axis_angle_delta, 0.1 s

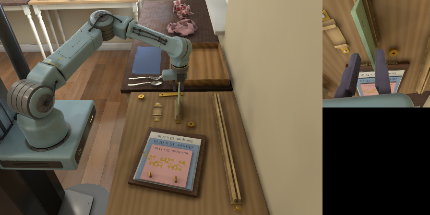R 568 275 137, 6 0 -100, 100 1 6, 25. Base. Camera 544 -650 819, -6 75 -65, 100 4 -4

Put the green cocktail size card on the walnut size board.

position: -0.9 -0.1 -0.6; rotation: 0.12 0.99 0.00 2.5; gripper: 0.0
base: 0.0 0.0 0.0
